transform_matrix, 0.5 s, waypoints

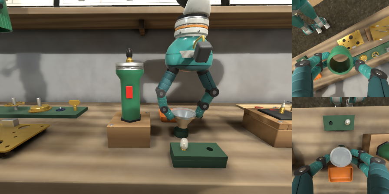R 456 -83 56, 0 1 -100, -1 100 1, 48, tips 0 -33 145, 12 32 146, -12 32 146. L 402 239 248, 0 0 -100, 52 85 0, 51, tips 0 35 145, 12 -33 147, -12 -33 146. Base. Head 0 14. Camera 188 0 154, 97 0 -24, 0 -100 0
right matrix: -1.000 -0.009 -0.001 0.456 -0.009 1.000 0.010 -0.083 0.001 0.010 -1.000 0.056; gripper: 0.048; thumb: 0.000 -0.033 0.145; index: 0.012 0.032 0.146; middle: -0.012 0.032 0.146
left matrix: -0.852 0.523 -0.001 0.402 0.523 0.852 -0.001 0.239 0.000 -0.001 -1.000 0.248; gripper: 0.051; thumb: 0.000 0.035 0.145; index: 0.012 -0.033 0.147; middle: -0.012 -0.033 0.146
base: 0.000 0.000 0.000
head: -0.001 0.244

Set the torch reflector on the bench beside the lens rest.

right matrix: -1.000 -0.009 -0.001 0.456 -0.009 1.000 0.010 -0.083 0.001 0.010 -1.000 0.047; gripper: 0.032; thumb: 0.000 -0.031 0.145; index: 0.012 0.029 0.146; middle: -0.012 0.030 0.146
left matrix: -0.852 0.523 -0.001 0.401 0.523 0.852 -0.001 0.239 0.000 -0.001 -1.000 0.248; gripper: 0.036; thumb: 0.000 0.012 0.140; index: 0.012 -0.016 0.143; middle: -0.012 -0.016 0.143
